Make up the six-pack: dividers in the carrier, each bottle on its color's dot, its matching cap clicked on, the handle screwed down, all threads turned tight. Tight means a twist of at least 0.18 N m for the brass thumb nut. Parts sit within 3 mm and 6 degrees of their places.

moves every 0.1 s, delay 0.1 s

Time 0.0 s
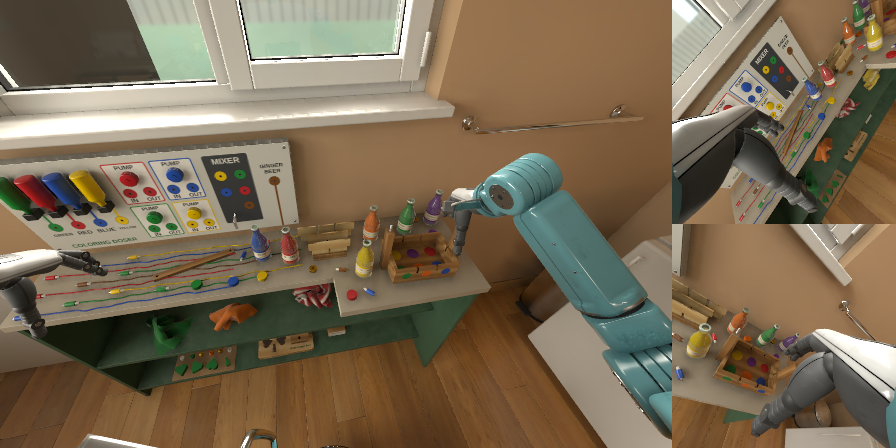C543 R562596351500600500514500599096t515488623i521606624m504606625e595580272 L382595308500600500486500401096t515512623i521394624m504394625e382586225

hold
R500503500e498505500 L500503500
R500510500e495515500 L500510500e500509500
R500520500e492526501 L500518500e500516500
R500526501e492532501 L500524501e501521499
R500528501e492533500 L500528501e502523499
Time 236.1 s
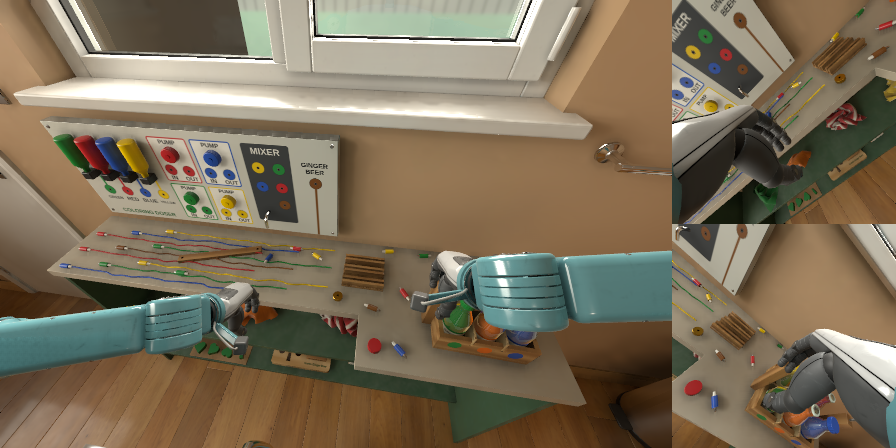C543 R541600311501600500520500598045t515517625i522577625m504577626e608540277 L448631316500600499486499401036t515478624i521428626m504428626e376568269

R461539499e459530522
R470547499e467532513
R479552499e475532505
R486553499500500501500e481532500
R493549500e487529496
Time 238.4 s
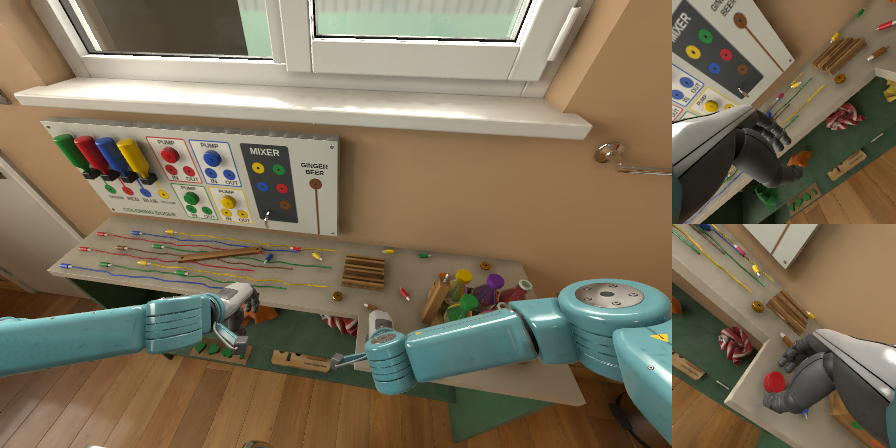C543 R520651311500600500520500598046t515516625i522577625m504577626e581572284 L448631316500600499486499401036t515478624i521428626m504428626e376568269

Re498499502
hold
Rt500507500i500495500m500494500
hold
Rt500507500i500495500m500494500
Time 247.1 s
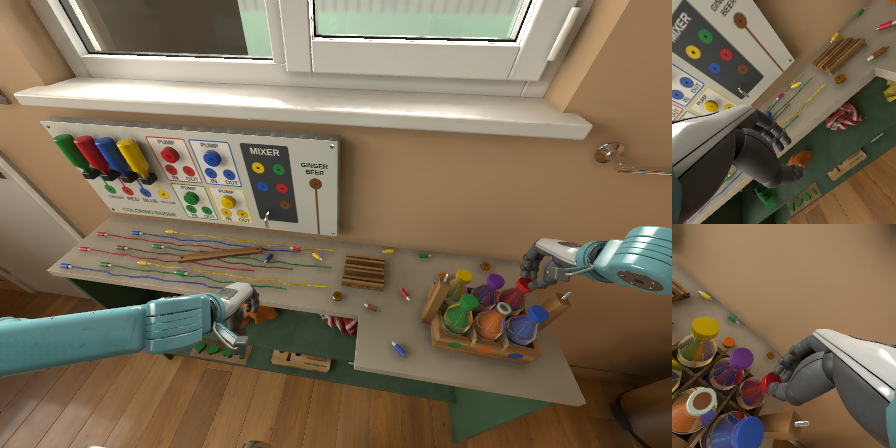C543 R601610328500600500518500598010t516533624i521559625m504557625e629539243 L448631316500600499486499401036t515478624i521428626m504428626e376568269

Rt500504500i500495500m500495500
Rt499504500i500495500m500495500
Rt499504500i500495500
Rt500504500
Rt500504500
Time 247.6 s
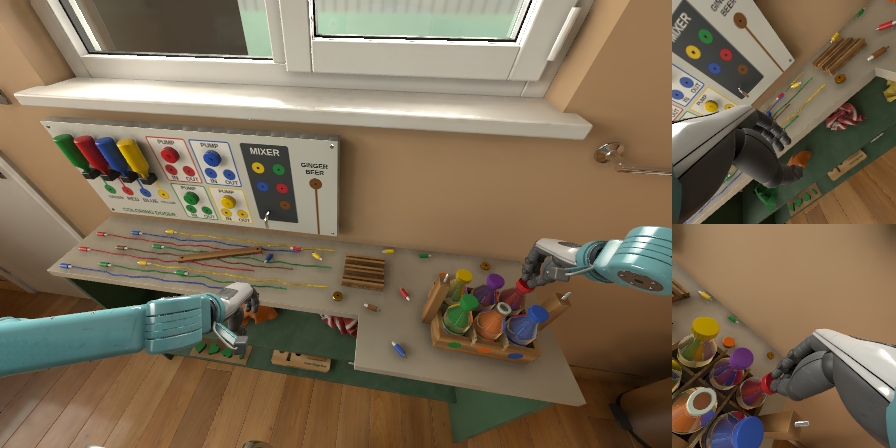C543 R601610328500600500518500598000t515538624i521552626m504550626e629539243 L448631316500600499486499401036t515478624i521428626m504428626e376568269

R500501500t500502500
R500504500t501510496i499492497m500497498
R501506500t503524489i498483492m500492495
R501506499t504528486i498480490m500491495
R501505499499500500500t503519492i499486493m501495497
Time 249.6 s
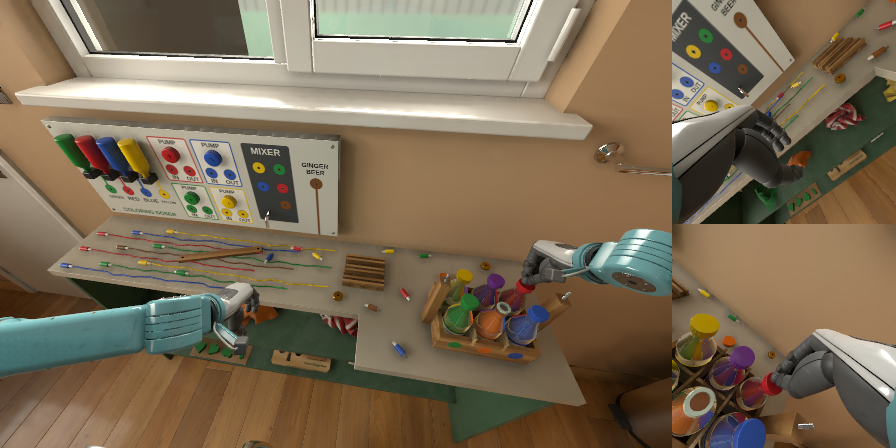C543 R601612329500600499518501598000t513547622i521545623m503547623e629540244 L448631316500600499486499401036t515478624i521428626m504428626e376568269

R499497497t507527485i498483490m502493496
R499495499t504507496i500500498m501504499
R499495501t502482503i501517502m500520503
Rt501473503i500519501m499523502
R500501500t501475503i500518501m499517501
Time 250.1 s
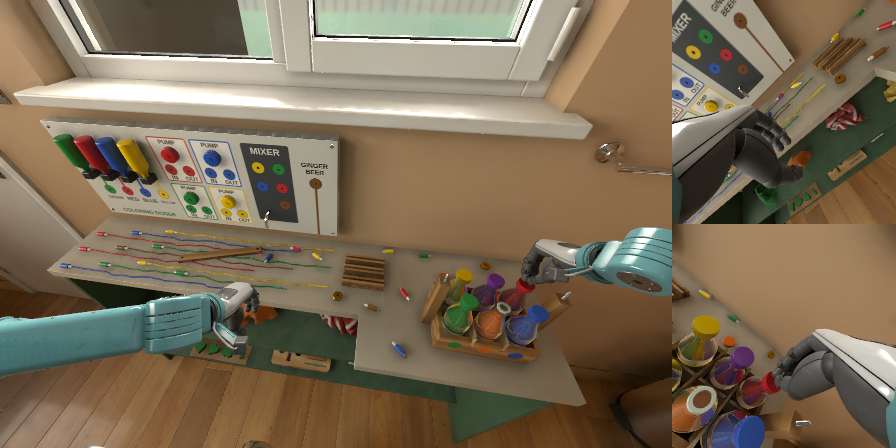C543 R601611328500600499518501598002t514541622i522556625m505560625e629540243 L448631316500600499486499401036t515478624i521428626m504428626e376568269

R500505500i499512500m500508499
R500508500
R499509501m500501500
R499507501
R499506501
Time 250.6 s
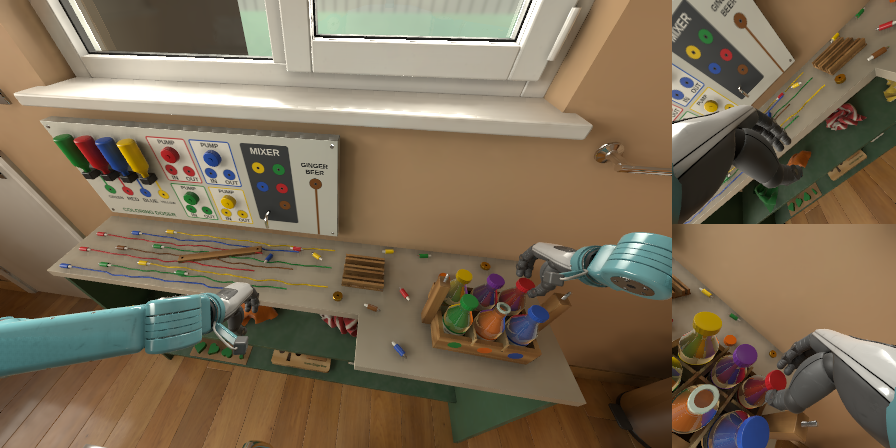C543 R600614328500600499518501598036t515521624i521572625m504572625e629540243 L448631316500600499486499401036t515478624i521428626m504428626e376568269

R500504501
hold
R500501500
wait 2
Rt500503500i500497500m500497500
Rt500505500i500495500m500495500
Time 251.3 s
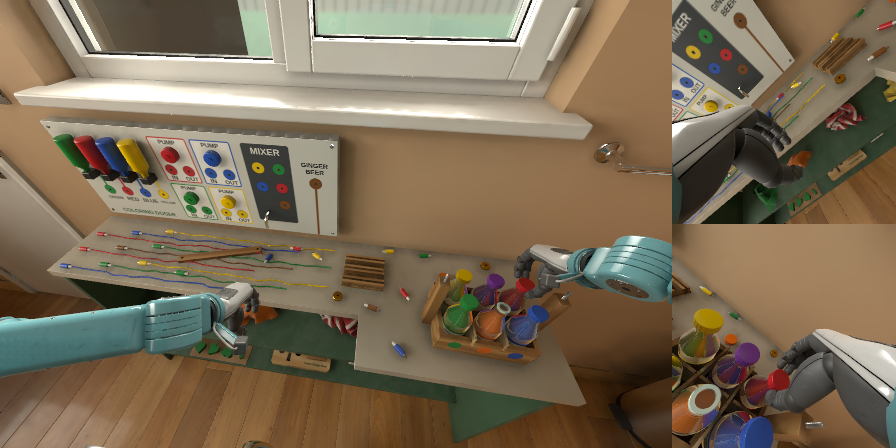C543 R600615328500600499518501598036t515521624i521572625m504572625e629541244 L448631316500600499486499401036t515478624i521428626m504428626e376568269

Ri500495500m500495500
Rt500504500i500495500m500495500
Rt500499500i500499500m500499500
Rt501500500
R500500500
R500499500t500501500
R500497500
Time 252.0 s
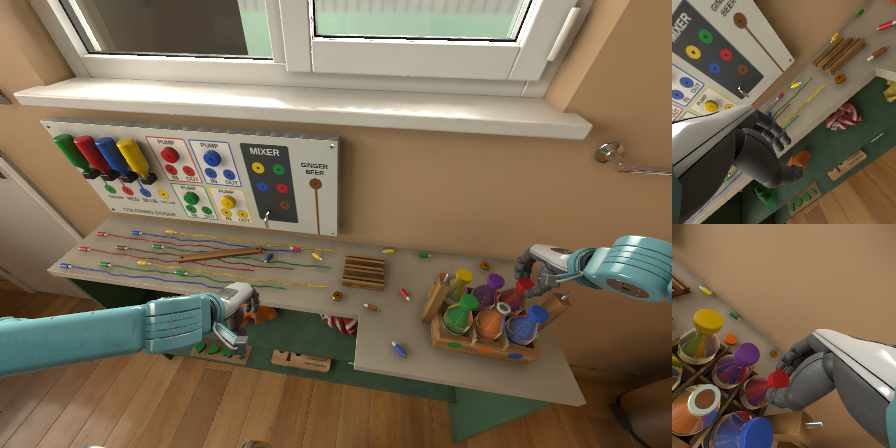C543 R600615329500600499518500598029t515524624i521568626m504568626e629541244 L448631316500600499486499401036t515478624i521428626m504428626e376568269

R500496500
R500495500
hold
hold
hold
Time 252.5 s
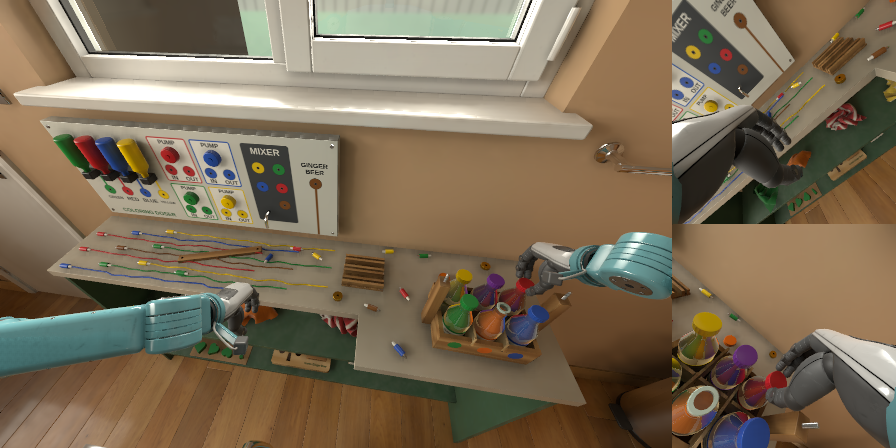C543 R600613329500600500518500598029t515524624i521568626m504568626e629541244 L448631316500600499486499401036t515478624i521428626m504428626e376568269

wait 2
R497495503500503500500t500499500i500501500m500500499
R494491507500507500500t500497500i500504500m500504500e497496510
R490488512500511500500t500494500i500508500m500508500e494494518
R487487516500514500500t500494500i500508500m500508500
R485485519500516500500
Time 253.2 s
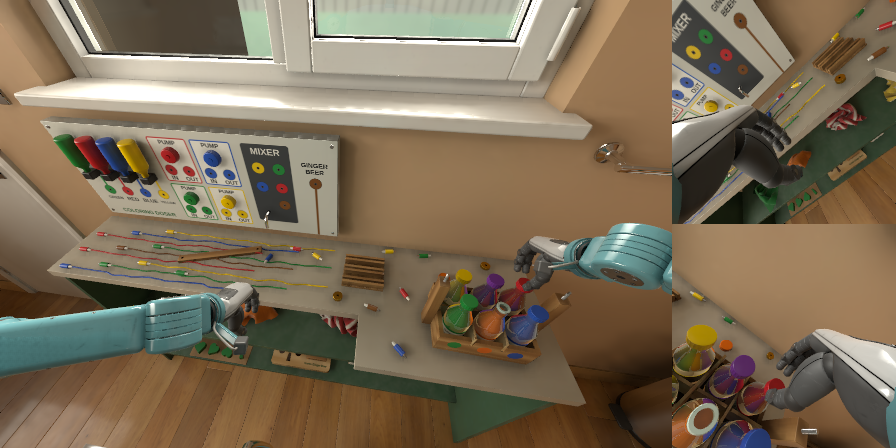C543 R598610331500600499526501596035t515521624i521572626m504572626e628540248 L448631316500600499486499401036t515478624i521428626m504428626e376568269

R484484521500518500500
R483484521500519500500
R482484522500519500500t500499500
R483486522500519500500
R483488522500519499500
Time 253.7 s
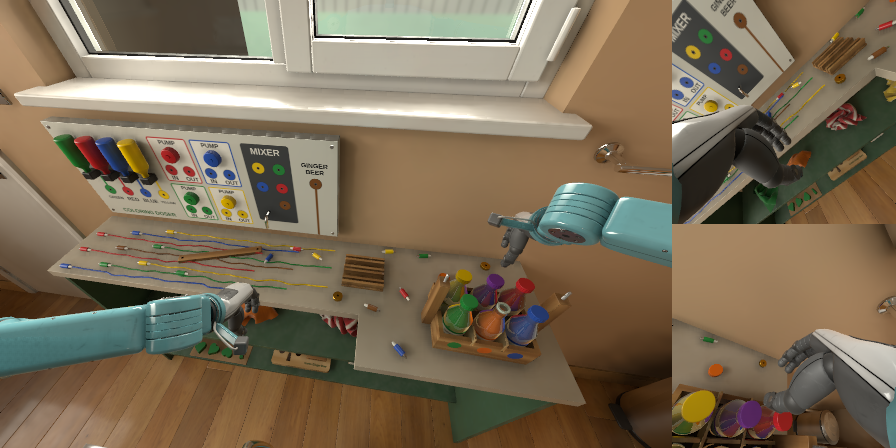C543 R590602342499600499555501583044t515517624i521577626m504577625e620538264 L448631316500600499486499401036t515478624i521428626m504428626e376568269

R483493521500519499500e471496534
R482501521501519500500
R483515521501519500500
R484530520500518500500
R487542516500514499500
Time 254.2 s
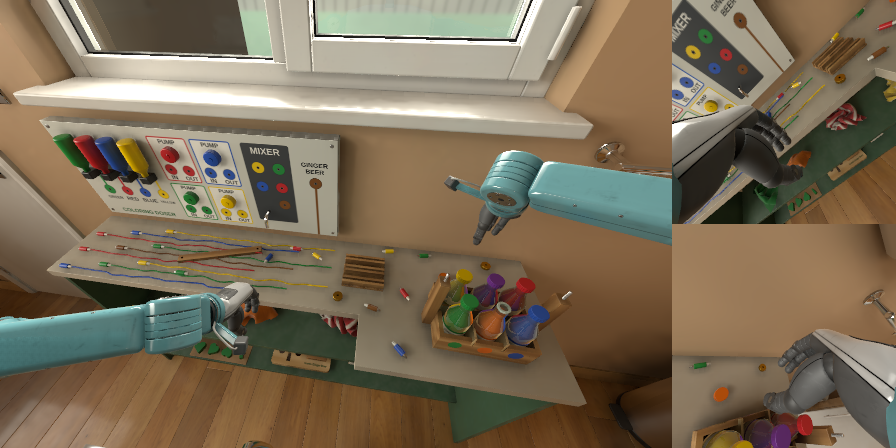C543 R581601353499600500580500559045t515517624i521577626m504577625e605538280 L448631316500600499486499401036t515478624i521428626m504428626e376568269

R490550512500510499500
R494553508501507500500e474528510
R496553505501504500500e477527506
R498547503501502500500e480525503
R499541501e483523501
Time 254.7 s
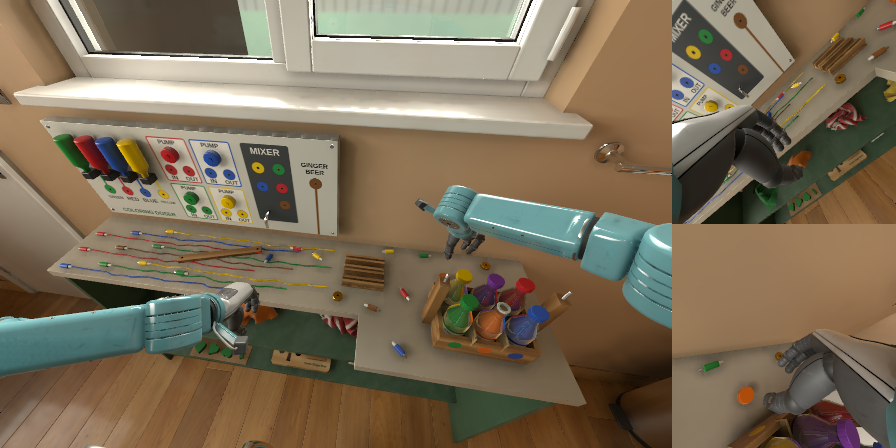C543 R576626359500600500590500544045t515517624i521577626m504577625e589552288 L448631316500600499486499401036t515478624i521428626m504428626e376568269

R500531501
R500523500
R500512500
hold
hold
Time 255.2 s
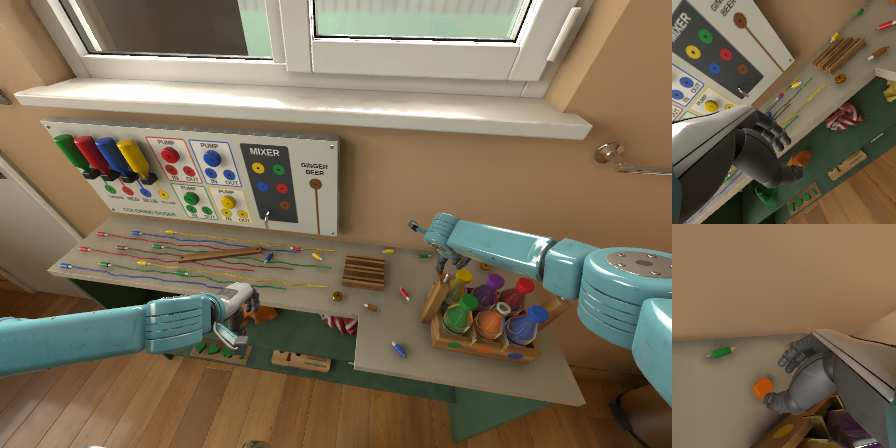C543 R576641359500600500590500543045t515517624i521577626m504577625e582561288 L448631316500600499486499401036t515478624i521428626m504428626e376568269

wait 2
R501501500
R501504499
R500510499
R500515500
R500519500
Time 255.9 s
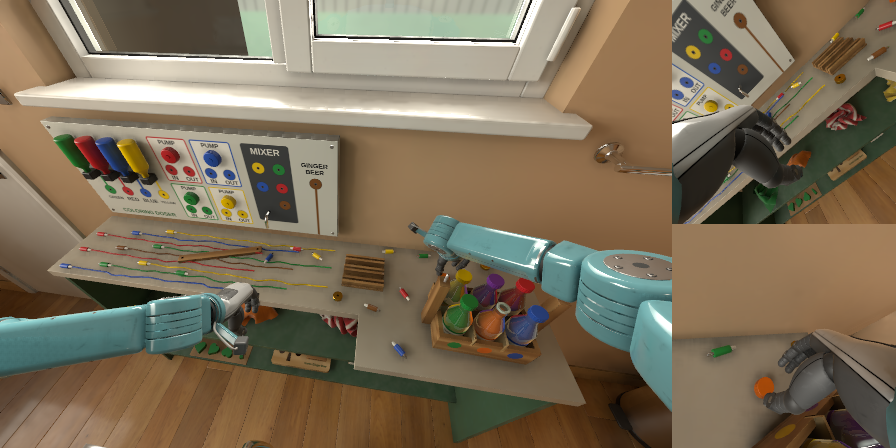C543 R576643359500600500590500544045t515517624i521577626m504577625e582562288 L448631316500600499486499401036t515478624i521428626m504428626e376568269

R500520500
R500518500
R500513500500501499500
R500507500
R500503500500500500500
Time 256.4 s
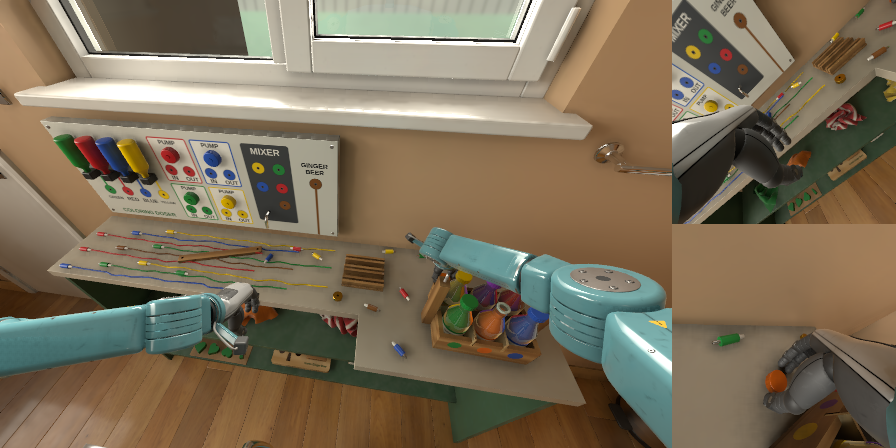C543 R576652359500600500590500543045t515517624i521577626m504577625e576568288 L448631316500600499486499401036t515478624i521428626m504428626e376568269

hold
Rt500503500i500497500m500497500
Rt500505500i500495500m500495500
Rt500505500i500494500m500495500
Rt500505500i500494500m500495500
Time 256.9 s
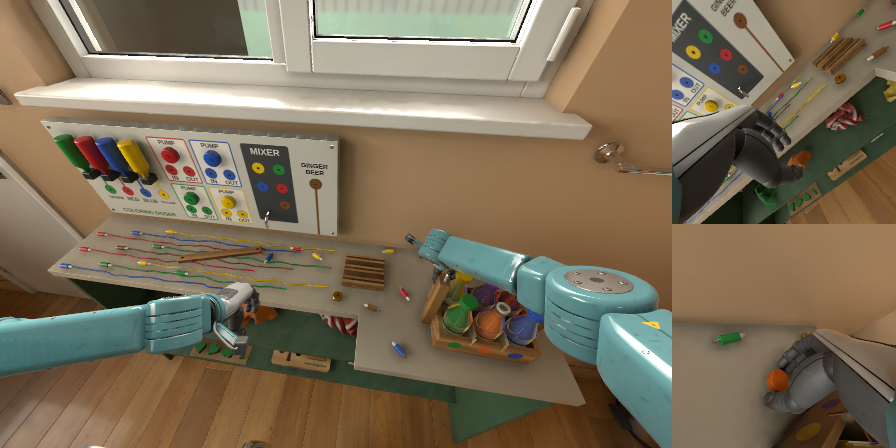C543 R576653359500600500590500543041t515519624i521575626m504574625e575569288 L448631316500600499486499401036t515478624i521428626m504428626e376568269

Rt500504500i500494500m500495500
Rt500504500i500494500m500495500
Rt500504500i500494500m500495500
Rt500505500i500493500m500495500
Rt500501500i500497500m500499500
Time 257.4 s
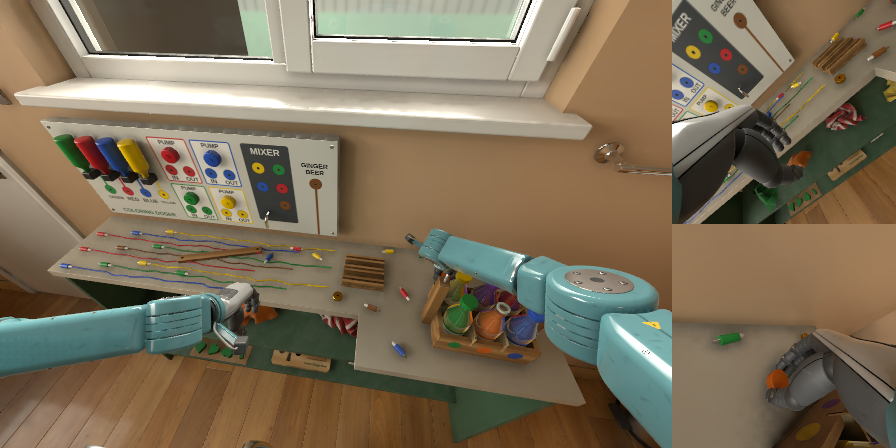C543 R577652359500600500590500543029t515524625i521568626m504567625e575569288 L448631316500600499486499401036t515478624i521428626m504428626e376568269

Rt500507498i500495498m500499499
Rt501512497i499493497m500498498
Rt501515496i499491497m500496498
Rt501513497
Rt501511497i500492498
Rt501509498i500493498m500497499
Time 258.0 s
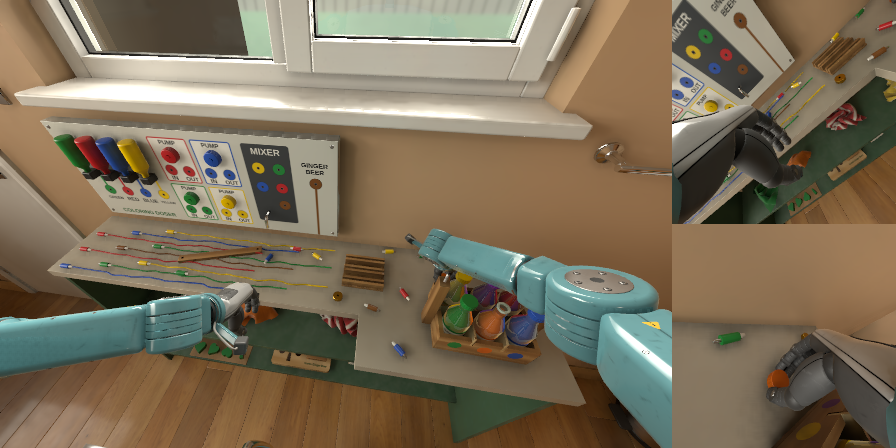C543 R576653359500600500590500543026t515525624i521566625m504566625e575569288 L448631316500600499486499401036t515478624i521428626m504428626e376568269

Rt501510498m500496499
hold
Rt501509498m501497499
Rt501510498
hold
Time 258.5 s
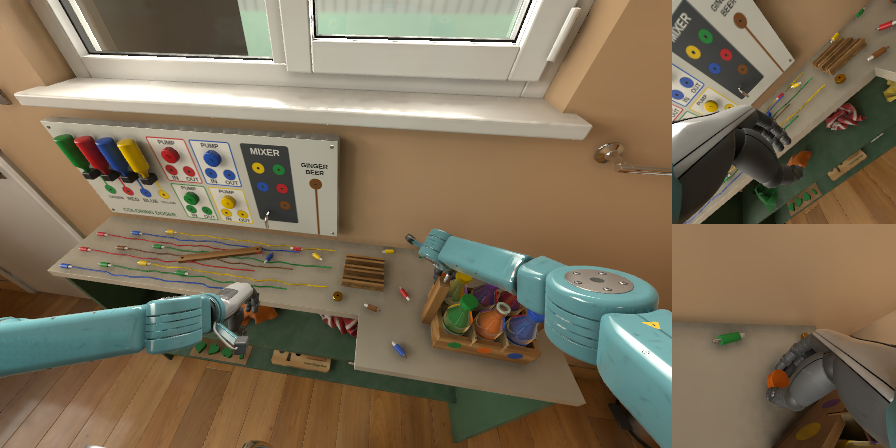C543 R576653359500600500590500543026t515525624i521565625m504566625e575569288 L448631316500600499486499401036t515478624i521428626m504428626e376568269

R500495500
R500486500
R500474499
R500465498e523476502
R501458495500499500500e527471501
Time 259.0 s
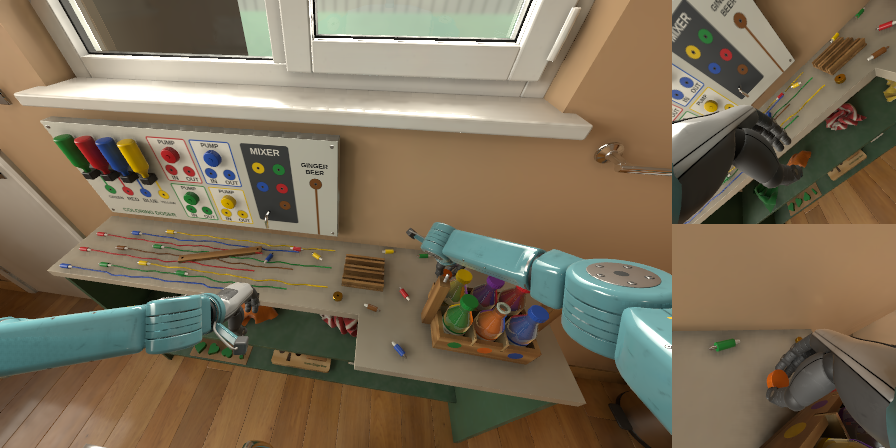C543 R576645359500600500590500543026t515525624i521566625m505566625e579565288 L448631316500600499486499401036t515478624i521428626m504428626e376568269

R502453491499498500500t501511498e530469497
R502450486499497500500t501512497i499492498m500496499e532470493
R502450482500497500500t501514497i499491498e532471490
R503453477500496500500e533472485
R504456472499495500500e532474482
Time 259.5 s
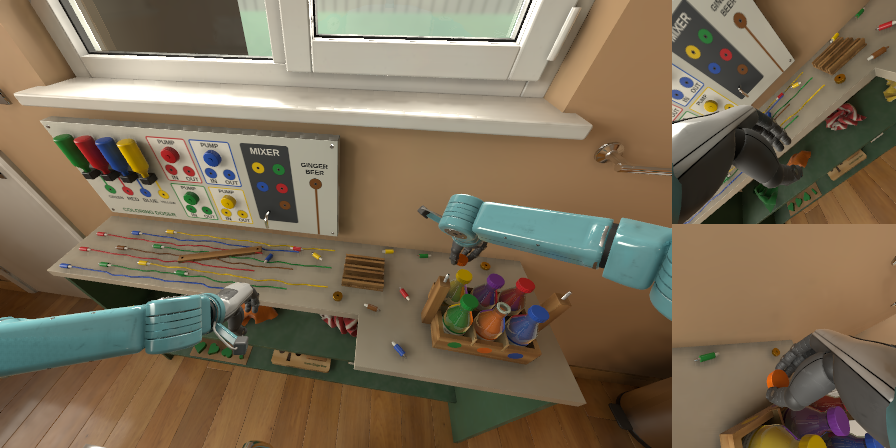C543 R577621352501600501588499547025t515525624i521566625m504566625e595550285 L448631316500600499486499401036t515478624i521428626m504428626e376568269

R505459467499494500500e531477479
R505462463499493501500e531480475
R505466460499493501500e530482472
R506470457499492500500e528484470
R506479456499491500500e527487468
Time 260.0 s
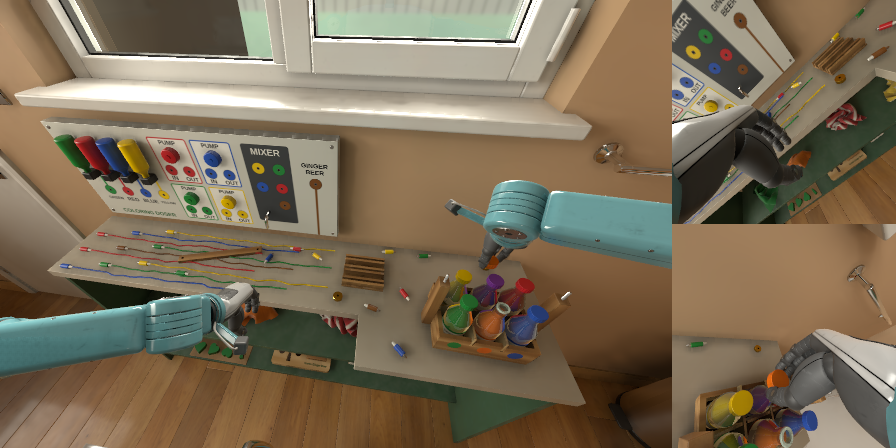C543 R579601334500600501582500557025t515525624i521566626m504566625e612539274 L448631316500600499486499401036t515478624i521428626m504428626e376568269

R507492455499491500500
R506508462499493500500
R504522475499496500500
R501529488499498500500t500511498i500492498
R500526496t500509498i500493498m500497499
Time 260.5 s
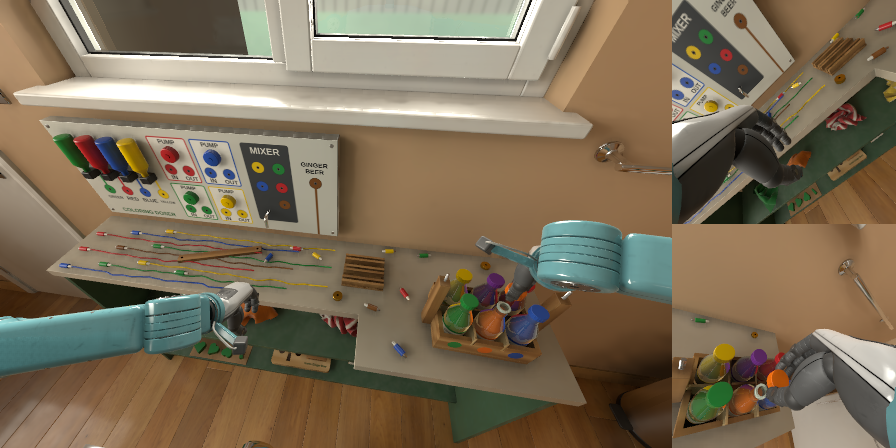C543 R582602316500600500575500567025t515525624i521566626m504566625e622537259 L448630316500600499486499401036t515478624i521428626m504428626e376568269

R500517499
R500508500
hold
hold
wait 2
R501502501500500501500
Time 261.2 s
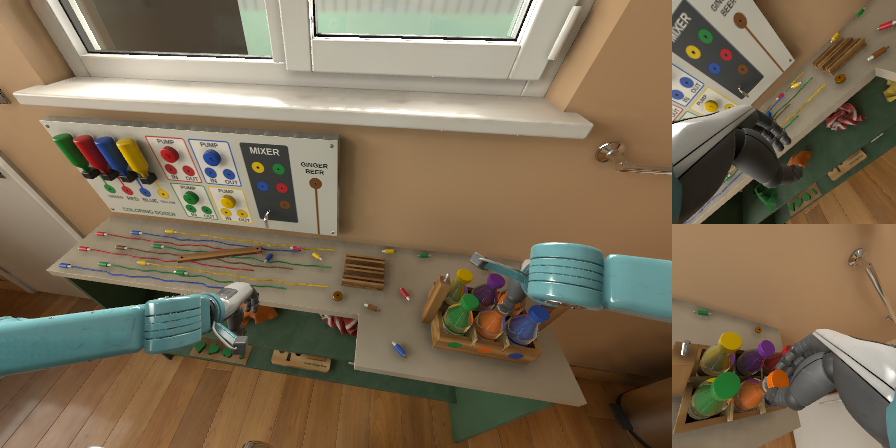C543 R582608315500600500574500567026t515525624i521565625m504566625e622541259 L448630316500600499486499401036t515478624i521428626m504428626e376568269

R501505501
R501509501
R500511500
R500512500
R500511500
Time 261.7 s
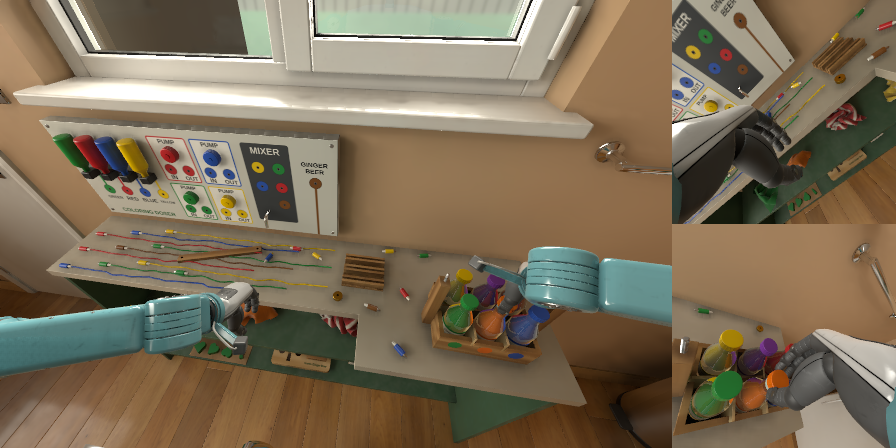C543 R582611315499600500574500567026t515525624i521565625m504566625e622542259 L448630316500600499486499401036t515478624i521428626m504428626e376568269

R500507500
hold
hold
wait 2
Rt501505499i500497499m500498499
Rt500499500i500499500m500499500
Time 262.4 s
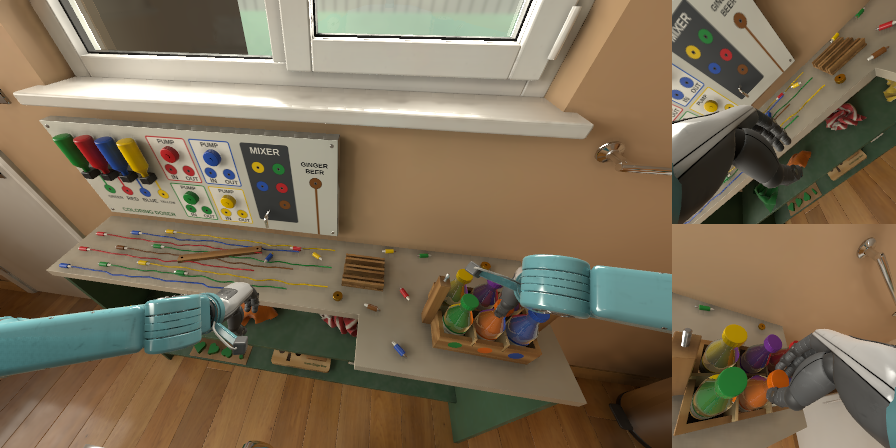C543 R582614315499600500574500567026t515525624i521565625m504566625e622543260 L448630316500600499486499401036t515478624i521428626m504428626e376568269

Ri500501500m500501500
Rt500499500i500502500m500502500
Rt500498500i500502500m500503500
Rt500497500i500503500m500503500
Rt500497500i500503500m500503500
Rt500499500i500504500m500503500
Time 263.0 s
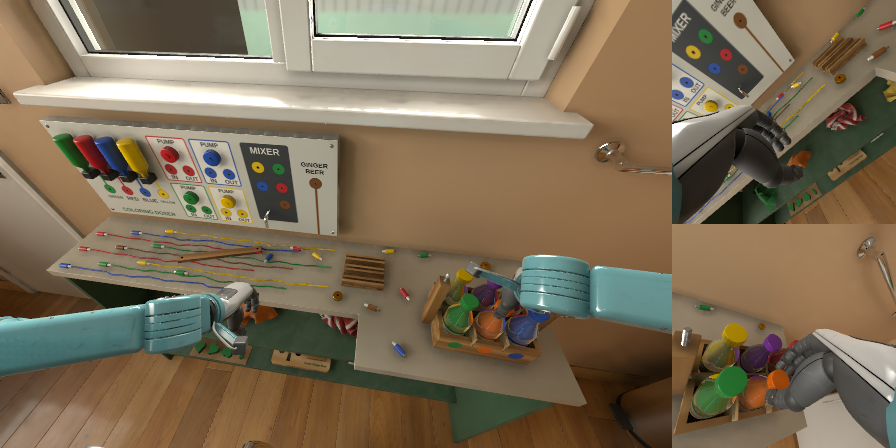C543 R582614315499600500574501567032t515522624i522568626m504569625e622543260 L448630316500600499486499401036t515478624i521428626m504428626e376568269

hold
Rt500501500m500502500
R500497500
R500493500e502492499
R500490499
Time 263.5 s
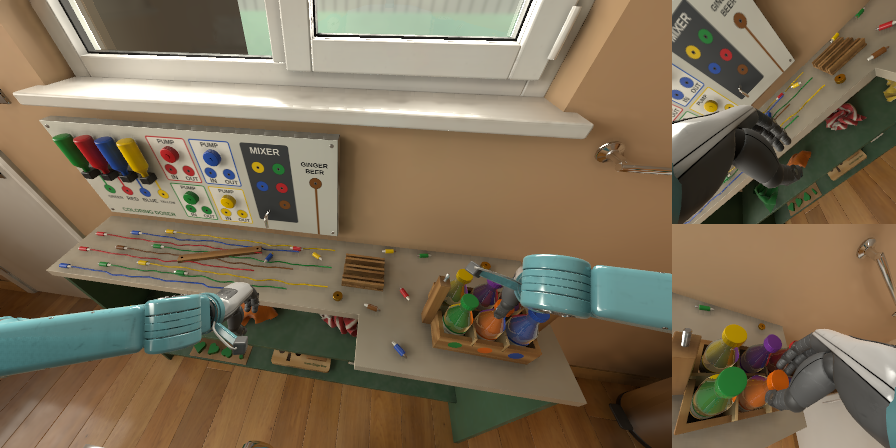C543 R582614315499600500574501567036t515521624i522572626m504572625e622543259 L448630316500600499486499401036t515478624i521428626m504428626e376568269

R499489498
R499491498i499500500
hold
hold
hold
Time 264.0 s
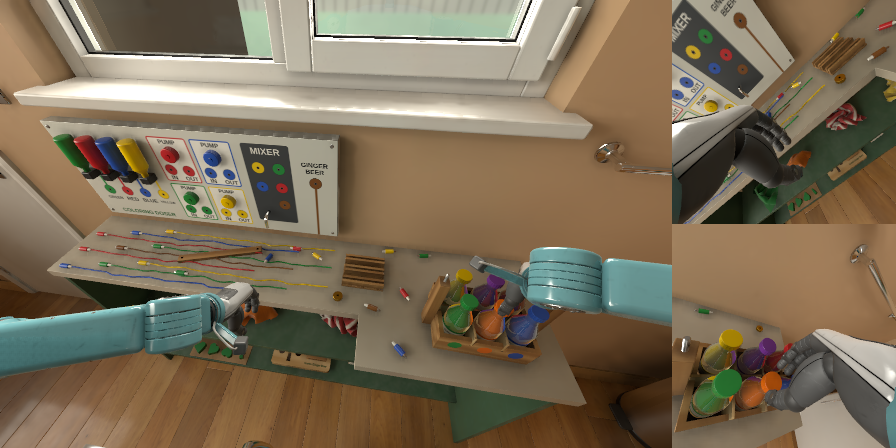C543 R582610315499600500574500567036t515521624i521572626m504573625e622541259 L448631316500600499486499401036t515478624i521428626m504428626e376568269

Rt500505500i500494500m500495500
hold
Rt500505500i500494500m500495500
Rt500504500i500494500m500495500
Rt500504500i500494500m500495500
Rt500504500i500494500m500495500
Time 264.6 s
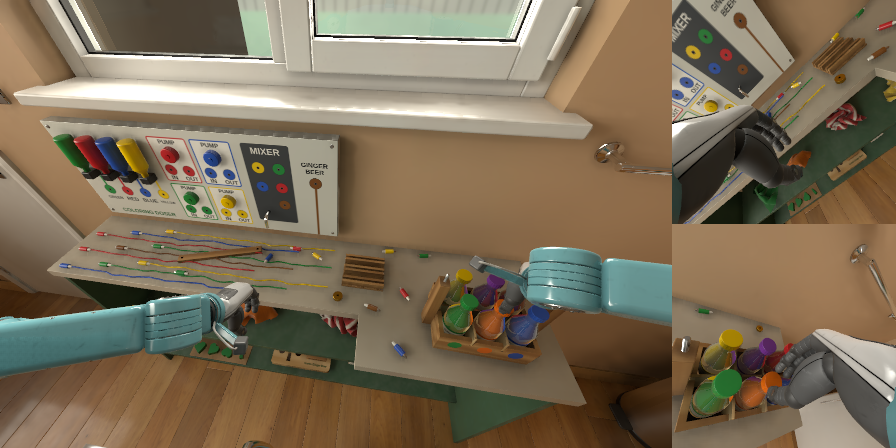C543 R582610315499600500574500567022t515527624i521564626m504565625e622541259 L448631316500600499486499401036t515478624i521428626m504428626e376568269

Rt500504500i500494500m500495500
Rt500504500i500494500m500495500
Rt500505500i500494500m500495500
Rt500505500i500493500m500495500
Rt500505500m500495500
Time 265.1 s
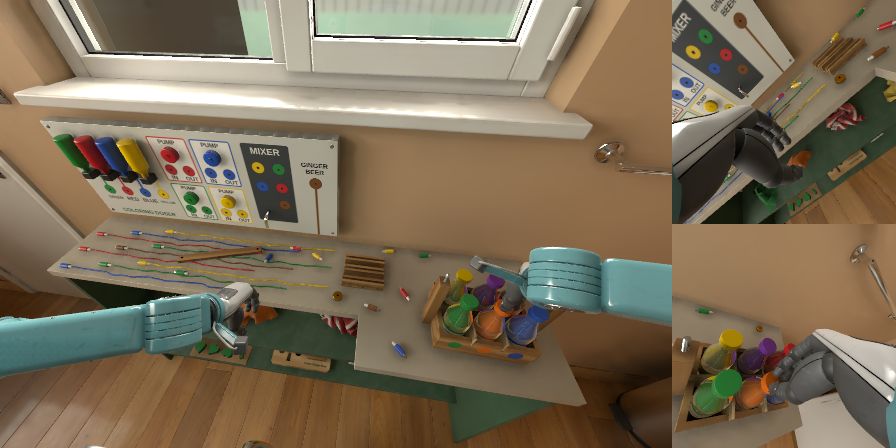C543 R582610315499600500574500567008t515534625i521555626m504558625e622541259 L448631316500600499486499401036t515478624i521428626m504428626e376568269

Rt500505500m500495500
Rt500505500m500495500
Rt500505500
R500501500t500505498i500496498m500498499
R500504500t501516494i499489495m500495497
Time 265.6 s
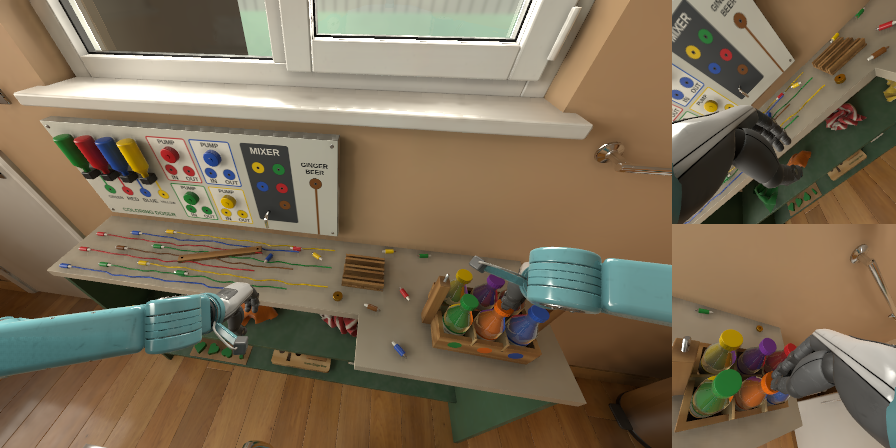C543 R582610315499600500574500567000t515540625i521551626m504551625e622541259 L448631316500600499486499401036t515478624i521428626m504428626e376568269

R500506500t502520492i499486494m501494497
R500506500t502513495i499491496m500496498
R500505500t502513495i499490496
R500507499499500500500t504527487i497481491m501492496
R501508499t507537477i496474485m501488493
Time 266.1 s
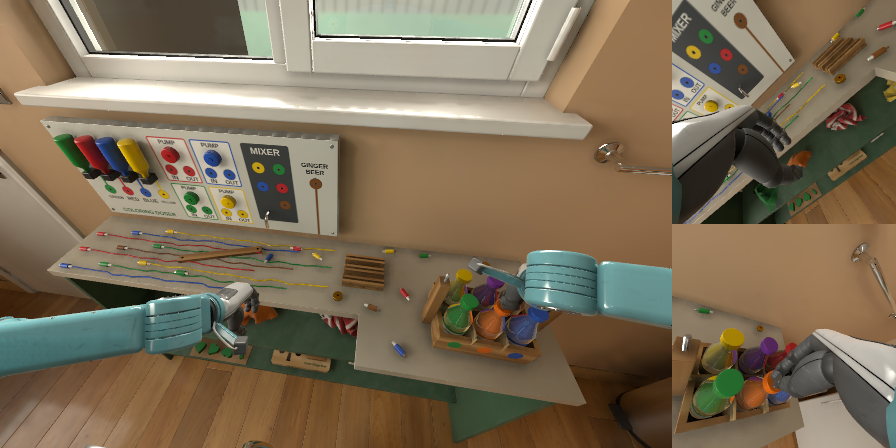C543 R582611315500600501574500567000t514543623i522549625m504549624e622542260 L448631316500600499486499401036t515478624i521428626m504428626e376568269

R501510499
R501511498498500500500t507535478
R501513497
R501514497
R501515496t506531481i497478487m499490494
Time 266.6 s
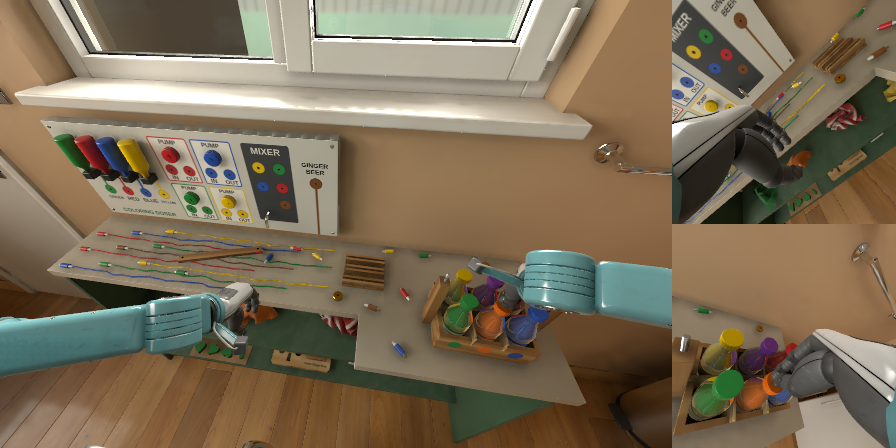C543 R583612316500600501575500567000t514546623i522548625m506548624e622542260 L448631316500600499486499401036t515478624i521428626m504428626e376568269

R501516496t506531482
R501518496497500501500t507533480i497477487
R501519496t507535479i497477486m498489494
hold
R501516496
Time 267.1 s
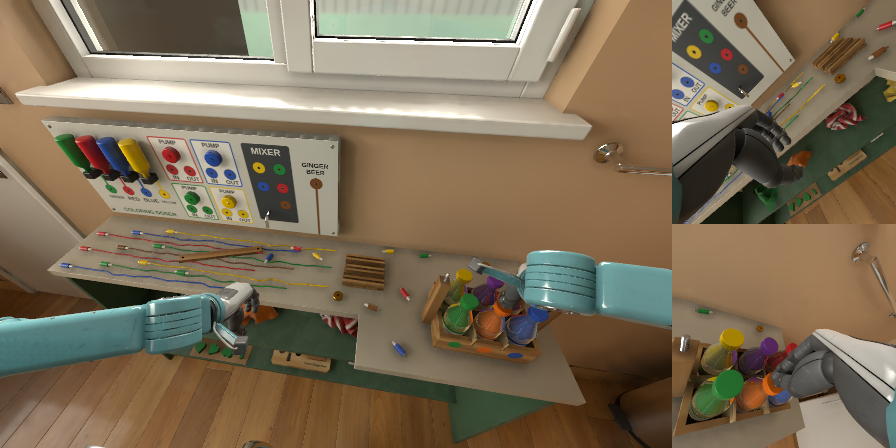C543 R583612316499600501575500567000t514545623i521547624m506548624e623542260 L448631316500600499486499401036t515478624i521428626m504428626e376568270

R500511496t507531482i497480488m500490494
R499506497498500500500t507528484i498481489m501491495
R499501497499500499500t507529483i497480489
R499498498500500499500t505525486i497483490m499492495
R500497499t502507496i499498497m497504499
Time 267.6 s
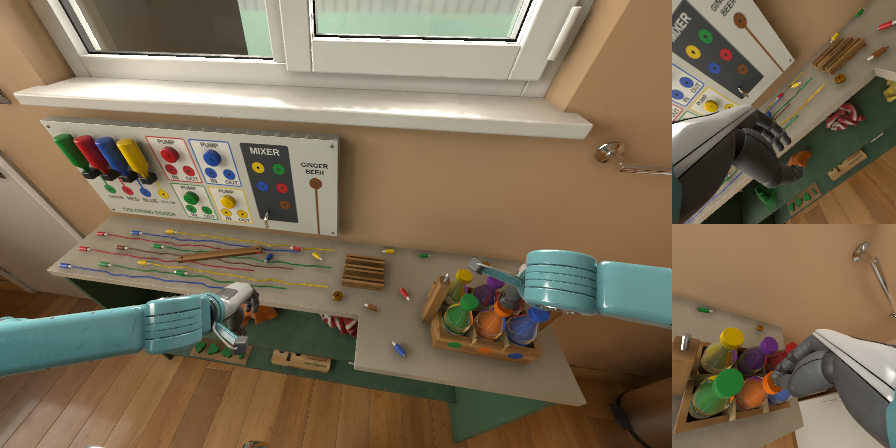C543 R582611315500600500575500567000t515546622i522549625m507549624e622542259 L448631316500600499486499401036t515478624i521428626m504428626e376568269

R500496500t501484501i500515500m497520502
Rt501474503i499521501m499523502
R500501500t501476503i500518501m500516501
R500505500i499511500m500507499
R500508501
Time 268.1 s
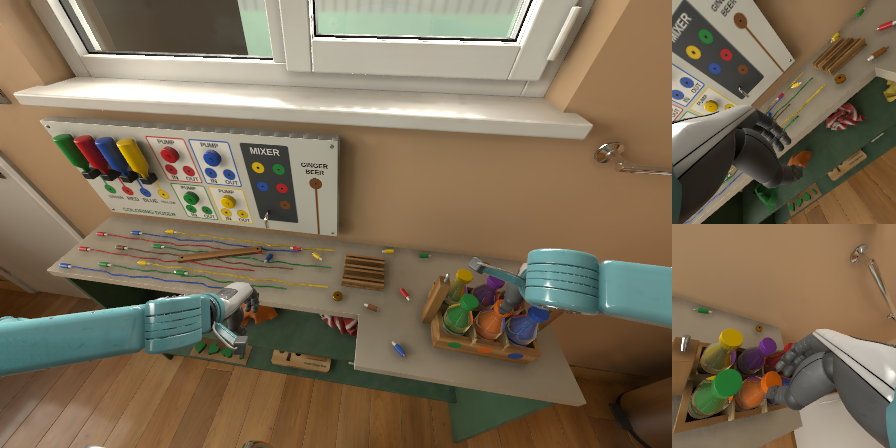C543 R582611315500600500575500567031t515524624i522570626m504571626e622542259 L448631316500600499486499401036t515478624i521428626m504428626e376568269

R499509502
R499508502
R500506501
R501504500
R500502500
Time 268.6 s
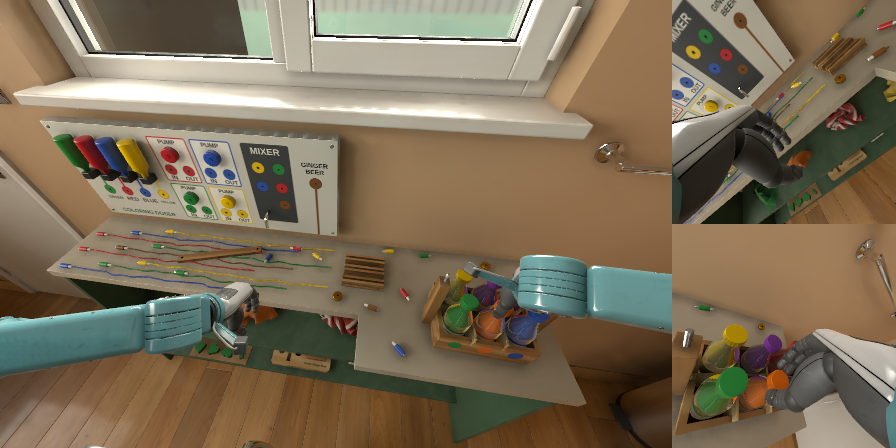C543 R582615315500600500575500567035t515522624i521572625m504572625e621544260 L448631316500600499486499401036t515478624i521428626m504428626e376568269

R500501500
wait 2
Rt500506500i500496500m500496500
Ri500491500
Ri500496500m500496500
Rt500499500i500501500m500496500
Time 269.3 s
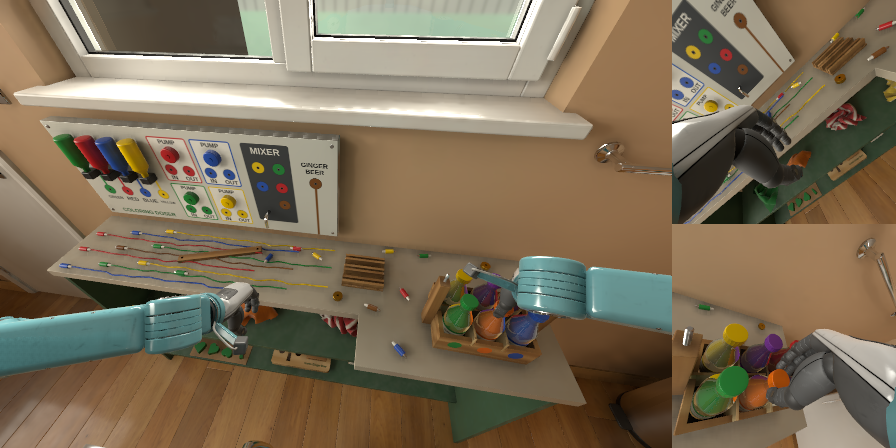C543 R582615315500600500575500567028t515525625i521568625m504569625e621544260 L448631316500600499486499401036t515478624i521428626m504428626e376568269

Rm500496500
Rt500502500i500498500m500501500
hold
R500498500
R500496500
R500495500
R500496500e500494501
